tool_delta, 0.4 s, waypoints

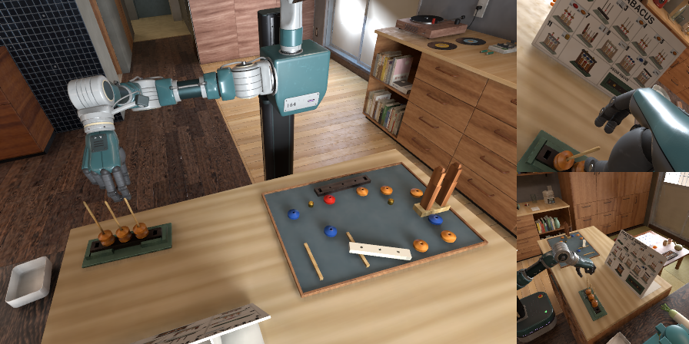R -342 444 498, 1 100 -2, 23 -2 -97, 39, tips 15 20 124, 24 74 125, 6 73 125, -10 41 60, -21 40 55. Base. Camera 1444, -4 64 77, 100 6 0

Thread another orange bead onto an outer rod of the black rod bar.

R650505507501500490506t500497500i500503500m500503500r500500504l500499504 B500500500
